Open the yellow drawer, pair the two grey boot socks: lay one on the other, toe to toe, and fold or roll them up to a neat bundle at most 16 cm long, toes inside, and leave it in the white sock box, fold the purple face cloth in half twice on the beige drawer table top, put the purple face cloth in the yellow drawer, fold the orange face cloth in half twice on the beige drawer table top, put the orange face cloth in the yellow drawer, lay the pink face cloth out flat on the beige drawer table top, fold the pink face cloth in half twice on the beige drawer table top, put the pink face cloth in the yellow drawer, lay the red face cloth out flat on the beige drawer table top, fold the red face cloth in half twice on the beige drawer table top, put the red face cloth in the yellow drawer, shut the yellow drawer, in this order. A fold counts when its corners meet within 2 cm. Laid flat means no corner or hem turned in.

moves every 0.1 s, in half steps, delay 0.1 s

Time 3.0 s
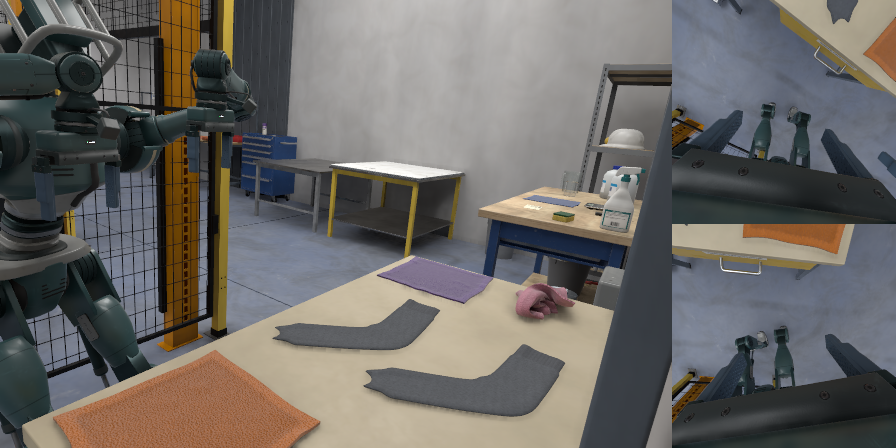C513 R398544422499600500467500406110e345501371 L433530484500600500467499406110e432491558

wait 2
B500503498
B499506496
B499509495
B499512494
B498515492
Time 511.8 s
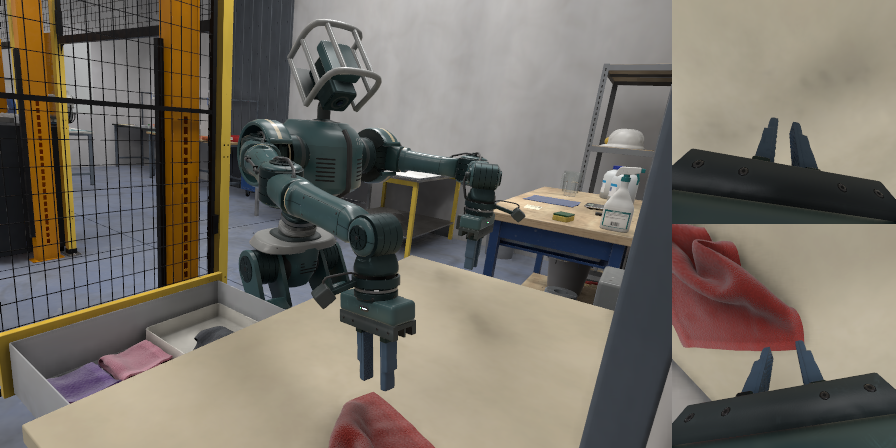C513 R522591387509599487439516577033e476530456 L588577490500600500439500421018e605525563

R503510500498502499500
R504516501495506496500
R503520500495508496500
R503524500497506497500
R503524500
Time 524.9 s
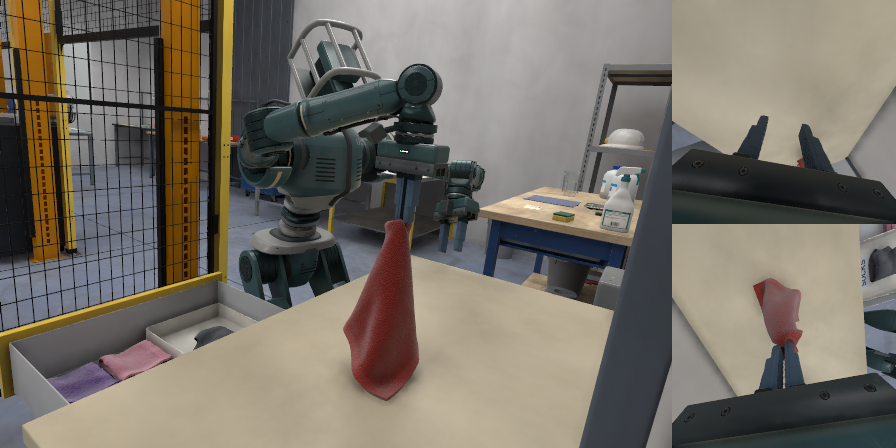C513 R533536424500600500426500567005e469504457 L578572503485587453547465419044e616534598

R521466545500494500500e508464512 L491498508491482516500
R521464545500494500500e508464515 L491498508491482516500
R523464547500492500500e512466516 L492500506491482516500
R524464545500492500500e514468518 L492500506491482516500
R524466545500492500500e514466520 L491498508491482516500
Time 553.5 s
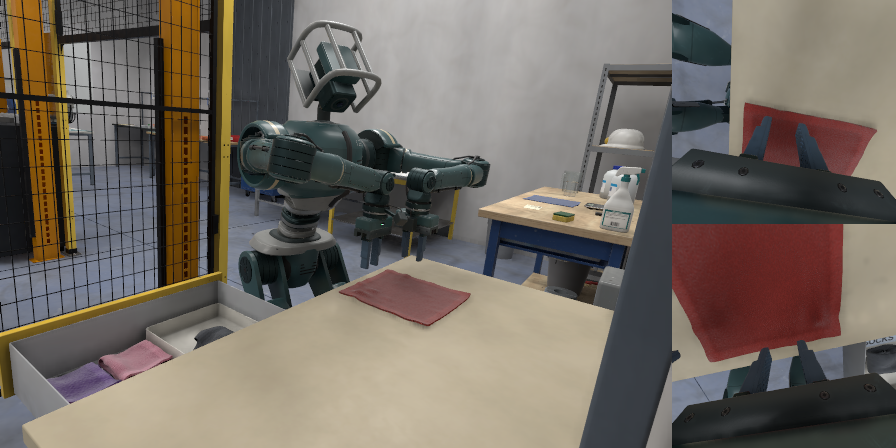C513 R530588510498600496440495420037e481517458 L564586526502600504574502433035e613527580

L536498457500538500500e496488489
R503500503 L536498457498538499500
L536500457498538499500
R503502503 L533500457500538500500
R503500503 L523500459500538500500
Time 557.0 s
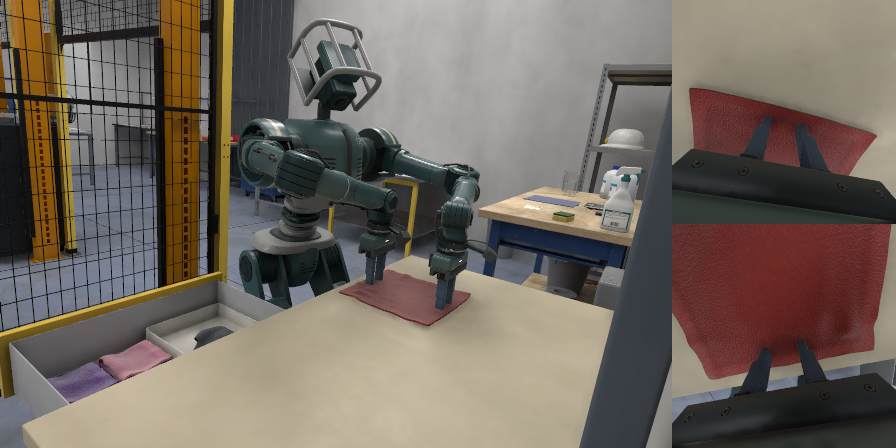C513 R534599512500600500439500421037e484525459 L572599481500600500439500421035e596533552

hold
L500500500
R500502500 L500502500
R500504500 L500506500
R500506500 L500508500
R500506500500500500497 L500508500
R500506500500500500496 L500508500
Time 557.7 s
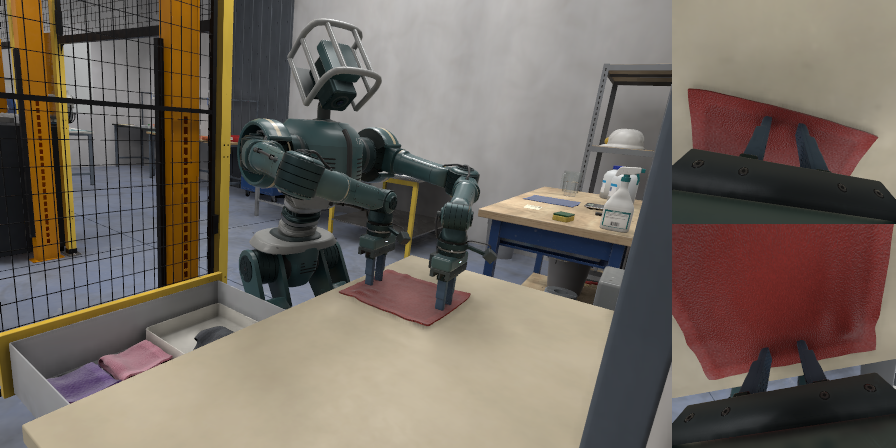C513 R534600513500600500439500421037e485525459 L573599481500600500439500421035e596533552

R501506498500500500508 L500508500
hold
hold
L500510500
hold
L500508500
hold
R498506499
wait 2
R501506498500500500490 L500508500502500501490
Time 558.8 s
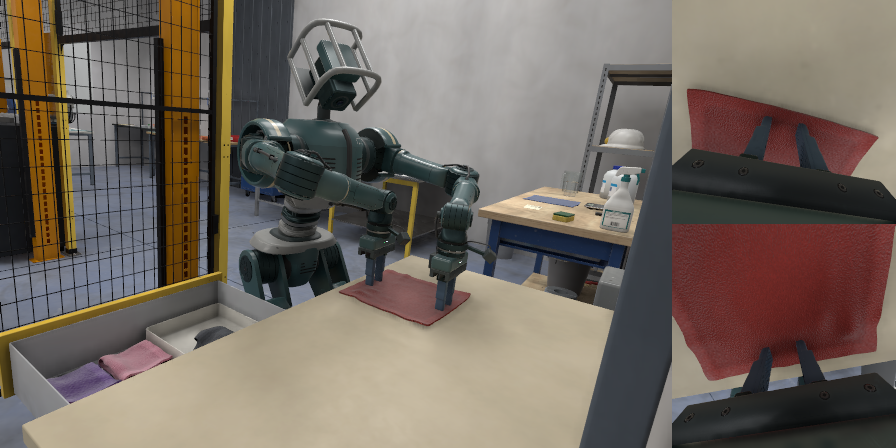C513 R534600513500600500439500420035e485525459 L573600481500600500439500421035e596533552

R501506498500500500490 L500508500502500501490
R498506499502500501490 L500508500500500500490
R498506499502500501490 L502508501500500500490
R498506499500500500490 L502508501500500500490
R498506499499500502490 L502508501502500501492
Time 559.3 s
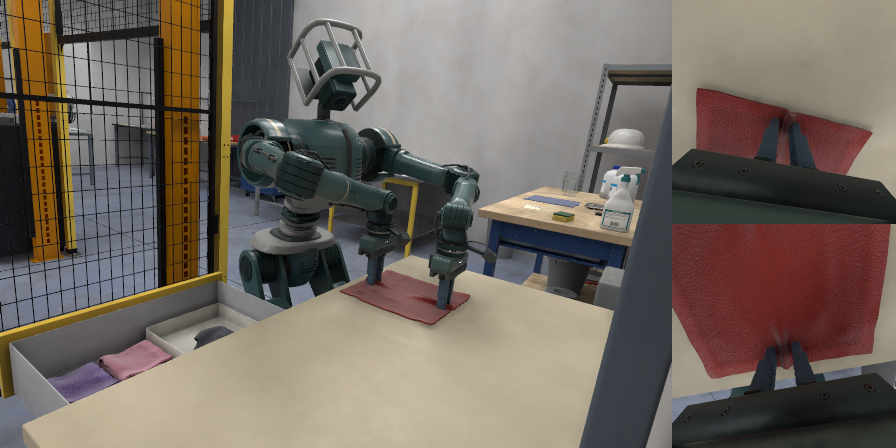C513 R534600513501600500440500420015e484526459 L573600481500600499439499421014e596533552

R498506499499500502492 L502508501502500501493
R500508500500500500494
hold
R498506499
L500510503
hold
R500506500502500501490 L502508501501500498500
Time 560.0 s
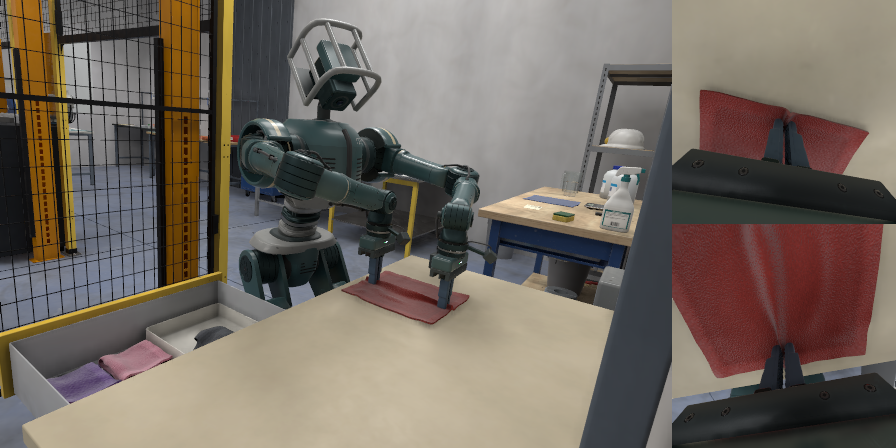C513 R534600513501600500440500420005e485525459 L572600481499600499439499421005e596534552

hold
hold
hold
hold
hold
hold
L500510503
hold
hold
L502508501
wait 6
L500510503
hold
hold
L502508501
hold
hold
hold
hold
hold
L500510503
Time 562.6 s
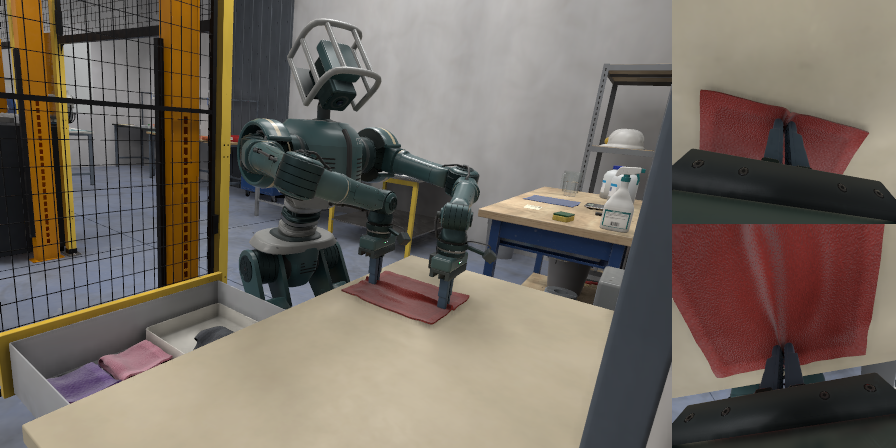C513 R534600513500600500440500420004e485526459 L572600481500600499439499421005e596533552

hold
hold
hold
L502508501
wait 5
L500510503
hold
hold
hold
L502508501
hold
hold
hold
hold
L500510503
hold
hold
hold
hold
R498500499499502502500 L502502504
R498490499 L502492504
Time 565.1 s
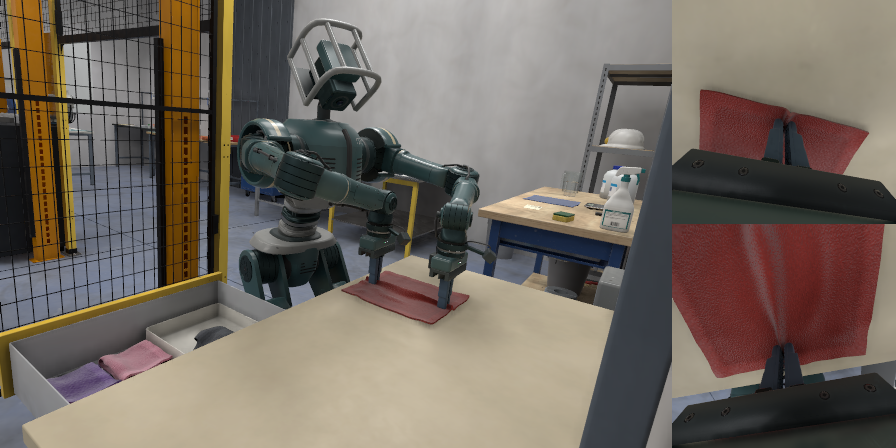C513 R534600513500600500439500421004e485525460 L572600481500600500439500421005e596533552

R499478502 L502480504
R500468503 L499468504502500501500
R500464506 L499464507
R501466508 L501466508
R503466508 L502466510
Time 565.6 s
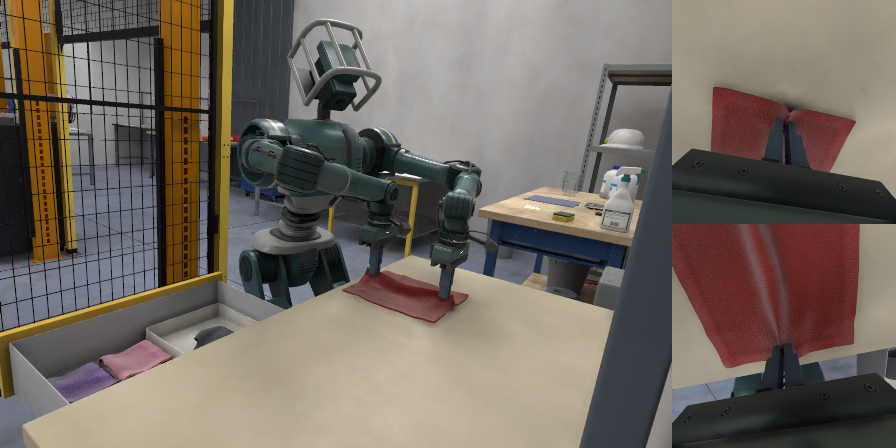C513 R534593513500600500439500421004e485522459 L573593482499600500439500421005e597530553

R502466510 L504466511
R502466510 L504466511
R502466510 L502466510
R502466510 L502466510
R504466511 L504466511
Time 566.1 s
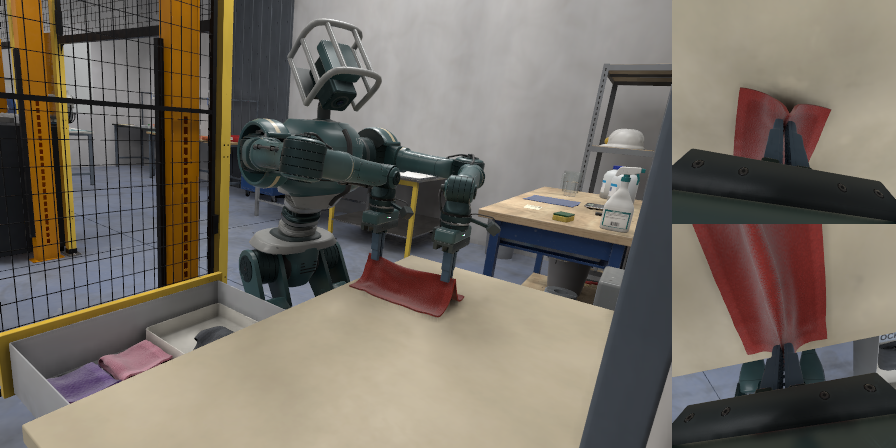C513 R535584516500600500439500421004e486517460 L573584485500600500439500421005e600526556

R502468513 L505466512
R502468513 L502466513
R502466513 L502466513
R502468513 L502468513
R503474508 L503474508
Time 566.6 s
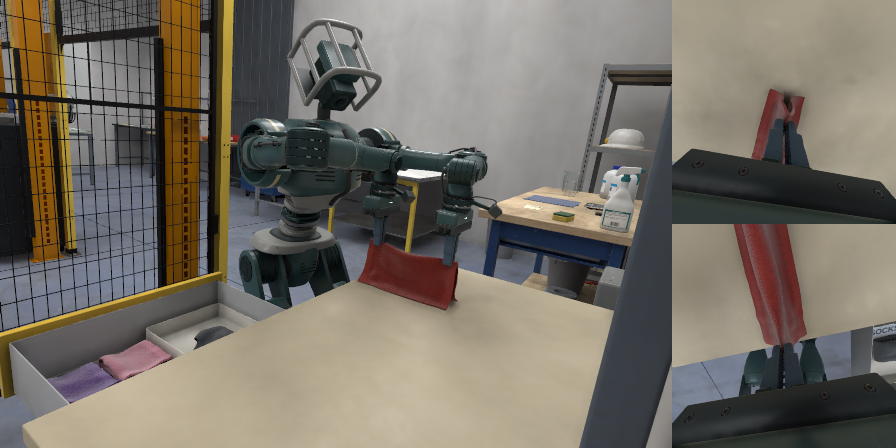C513 R536574520500600500439500421004e488511462 L574573489499600500439500421005e603520559

R503482505 L502482507
R500490503 L502492504
hold
L500500500
hold
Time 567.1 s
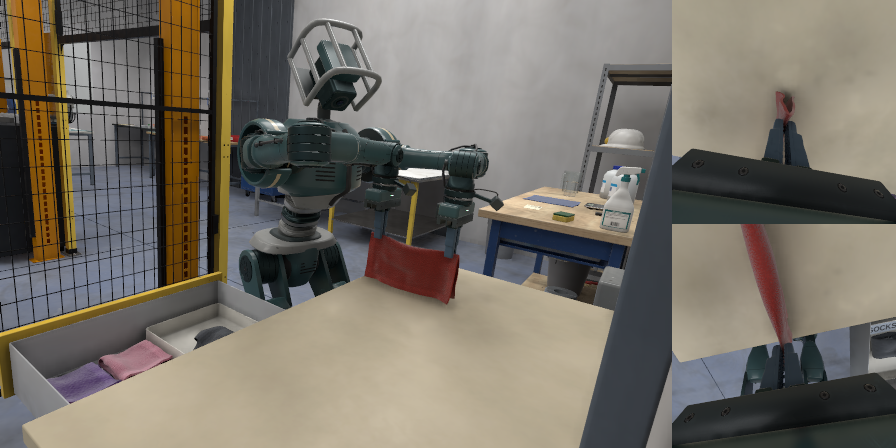C513 R536571520500600500439499421004e489510462 L575571490499600500439500421005e603519560

hold
hold
hold
hold
hold
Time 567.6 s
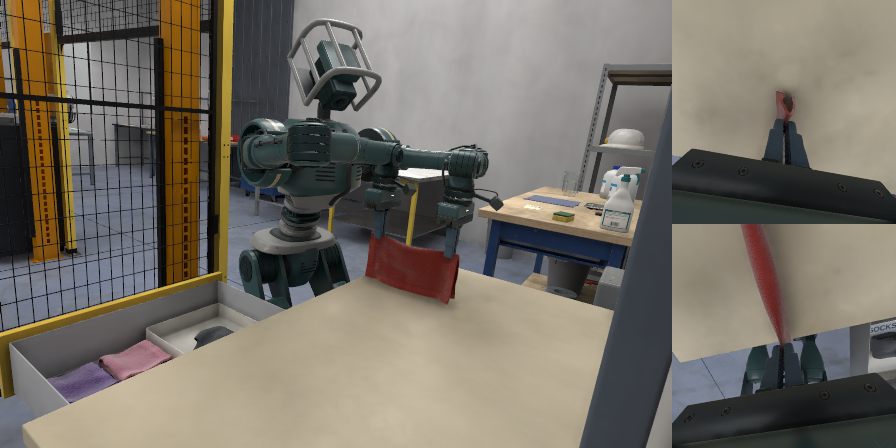C513 R536571520500600500439499421004e488510462 L575571490499600501439500421005e603519560

hold
R495502496 L494500495
R491504492 L488502487
R483508483 L480506477500500497500
R480512474 L478510473
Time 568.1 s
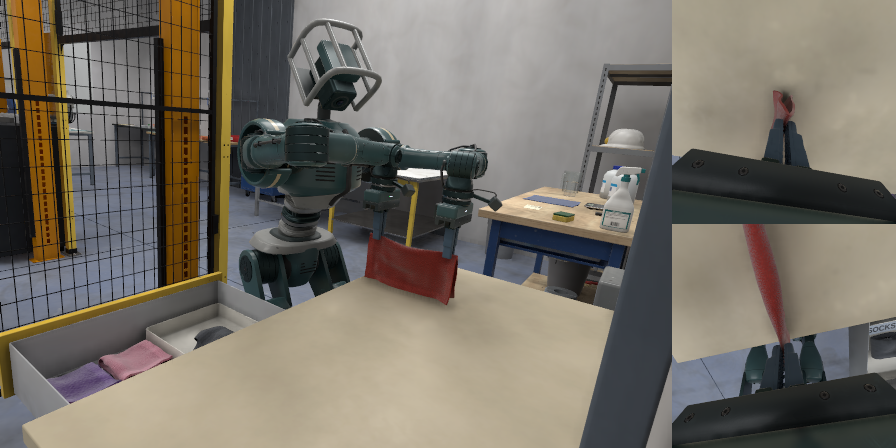C513 R535572519500600500439500421004e487510462 L573571488500600501439500421005e602519558

R478514470 L477514469
R478516470 L478516470
R478516470 L478516470
R477516472 L478516470
R477516472 L477516472
